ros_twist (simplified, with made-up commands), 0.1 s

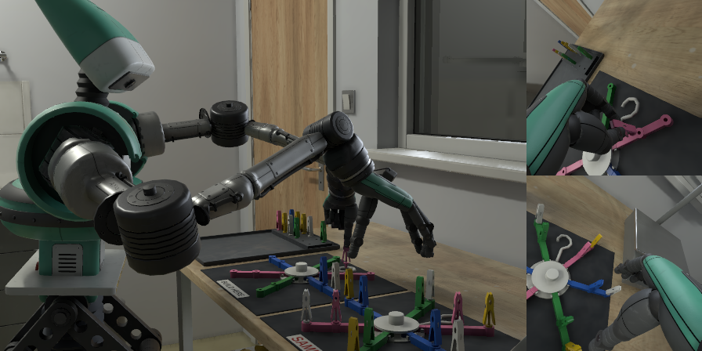R 524 -285 187, 0 0 -100, 100 0 0, 96, tips 15 -12 123, 21 106 124, 4 106 125, -13 107 122, -28 104 102. L 577 152 97, -1 1 -100, -22 -98 -1, 0, tips 15 -38 124, 16 -58 125, 7 -45 63, -10 -42 56, -22 -42 51. Base. Camera 187 -1243 441, 14 98 -13, 99 -14 -2

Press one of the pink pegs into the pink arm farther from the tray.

right_twist: {linear: {x: 0.000, y: 0.000, z: 0.000}, angular: {x: 0.00, y: 0.00, z: 0.00}}
right_gripper: {position: 0.096}
right_thumb: {thumb_x: 0.000, thumb_y: 0.000, thumb_z: 0.000}
right_index: {index_x: 0.000, index_y: 0.000, index_z: 0.000}
right_middle: {middle_x: 0.000, middle_y: 0.000, middle_z: 0.000}
right_ring: {ring_x: 0.000, ring_y: 0.000, ring_z: 0.000}
right_little: {little_x: 0.000, little_y: 0.000, little_z: 0.000}
left_twist: {linear: {x: 0.010, y: -0.007, z: -0.004}, angular: {x: 0.00, y: 0.00, z: 0.00}}
left_gripper: {position: 0.000}
left_thumb: {thumb_x: 0.000, thumb_y: 0.000, thumb_z: 0.000}
left_index: {index_x: 0.000, index_y: 0.000, index_z: 0.000}
left_middle: {middle_x: 0.000, middle_y: 0.000, middle_z: 0.000}
left_ring: {ring_x: 0.000, ring_y: 0.000, ring_z: 0.000}
left_little: {little_x: 0.000, little_y: 0.000, little_z: 0.000}
cmd_vel: {linear: {x: 0.000, y: 0.000}, angular: {z: 0.00}}
